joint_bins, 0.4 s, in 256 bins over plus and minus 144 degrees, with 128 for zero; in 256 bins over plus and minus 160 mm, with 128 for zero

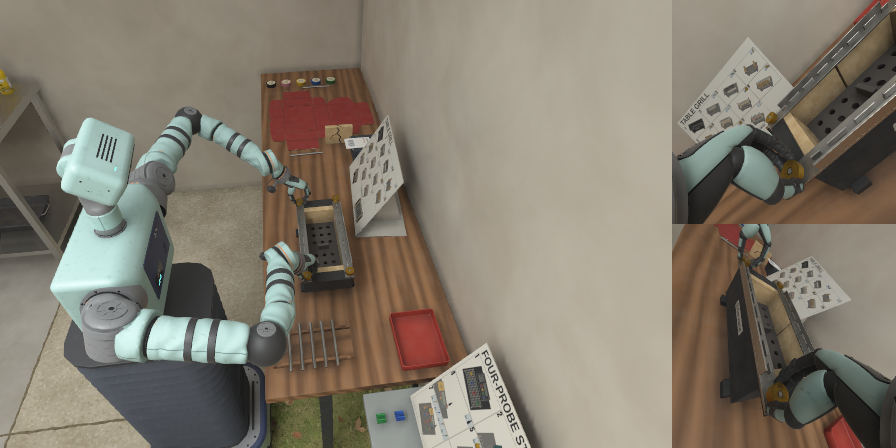R joints 81 29 -84 101 66 -66 79, 443 68 992, 0 0 -100, 77 64 0, 19, tips 12 24 104, 20 56 105, 6 56 105. L joints 36 92 -53 114 66 -50 70, 446 408 994, 0 0 -100, -100 -9 1, 18, tips 13 -23 105, 21 -54 106, 4 -53 105. Torso joints 343. Base. Camera 428 -725 2026, 9 69 -72, 99 -13 0

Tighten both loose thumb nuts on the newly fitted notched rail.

128 125 128 128 128 115 148 12 129 131 125 128 127 128 127 126 127 129 129 126 124 141 138 99 8 128 123 124 127 131 126 128 130 127 128 128 128 128
